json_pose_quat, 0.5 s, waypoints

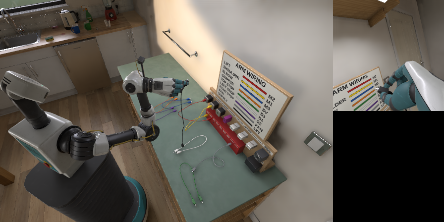R 397 -484 561, 72 -57 -41, -39 -81 45, 2, tips 17 34 124, 18 57 126, 6 45 63, -10 43 56, -22 42 50. Base. Camera -176 -718 1039, 60 35 -72, 45 -89 -6
{"arm": {"position": [0.397, -0.484, 0.561], "rotation": [0.303, 0.836, -0.067, 0.453], "gripper": 0.002, "thumb": [0.017, 0.034, 0.124], "index": [0.018, 0.057, 0.126], "middle": [0.006, 0.045, 0.063], "ring": [-0.010, 0.043, 0.056], "little": [-0.022, 0.042, 0.050]}, "base": [0.000, 0.000, 0.000]}

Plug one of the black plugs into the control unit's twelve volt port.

{"arm": {"rotation": [0.302, 0.836, -0.067, 0.454], "gripper": 0.000, "thumb": [0.019, 0.048, 0.120], "index": [0.019, 0.041, 0.120]}}
